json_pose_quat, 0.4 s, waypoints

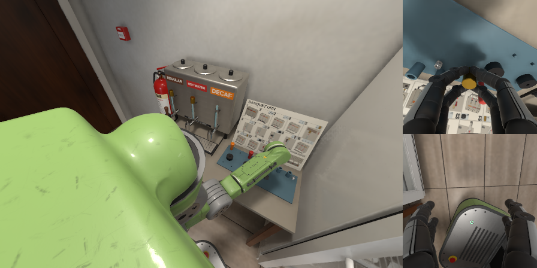R 224 -234 436, -3 -15 -99, -89 -45 9, 126, tips 18 -74 147, 18 74 147, -18 74 147, -18 -74 147. L 569 270 813, 26 27 -93, -74 68 -1, 0, tips 19 7 146, 18 -9 146, -18 -7 146, -18 7 146. Base. Head 58 46. Camera 75 69 1501, 37 59 -72, 85 -53 0
{"right": {"position": [0.224, -0.234, 0.436], "rotation": [0.071, 0.851, -0.520, 0.026], "gripper": 0.126, "thumb": [0.018, -0.074, 0.147], "index": [0.018, 0.074, 0.147], "middle": [-0.018, 0.074, 0.147], "ring": [-0.018, -0.074, 0.147]}, "left": {"position": [0.569, 0.270, 0.813], "rotation": [0.178, -0.396, 0.898, 0.074], "gripper": 0.000, "thumb": [0.019, 0.007, 0.146], "index": [0.018, -0.009, 0.146], "middle": [-0.018, -0.007, 0.146], "ring": [-0.018, 0.007, 0.146]}, "base": [0.000, 0.000, 0.000], "head": [1.017, 0.797]}

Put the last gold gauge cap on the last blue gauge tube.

{"right": {"rotation": [0.071, 0.851, -0.520, 0.027]}, "left": {"position": [0.549, 0.365, 0.930], "rotation": [0.159, -0.349, 0.922, 0.049], "thumb": [0.018, -0.001, 0.143], "index": [0.018, 0.004, 0.140], "middle": [-0.018, 0.004, 0.140], "ring": [-0.018, -0.004, 0.140]}}
